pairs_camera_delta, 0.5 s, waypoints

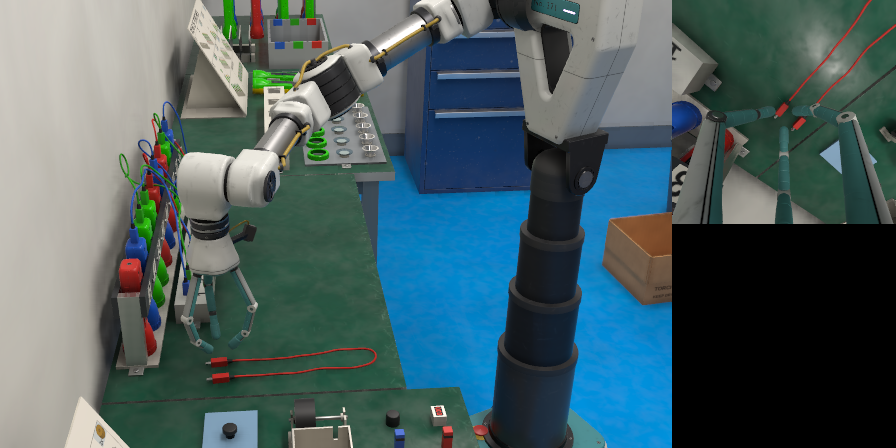R -192 193 1410, 0 89 45, 33 43 -84, 30, tips 0 -22 199, 19 11 199, -18 10 199. Base. Camera 863, 0 -89 -45

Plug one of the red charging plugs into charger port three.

position x=+5 y=+36 z=+16 rotation rx=-0.1 ry=+0.4 rz=+0.0 grip=-1 thumb thumb_x=+0 thumb_y=+1 thumb_z=+0 index index_x=-1 index_y=-1 index_z=+0 middle middle_x=+0 middle_y=+0 middle_z=+0 | base forward=+0 left=+0 turn_left=+0.0
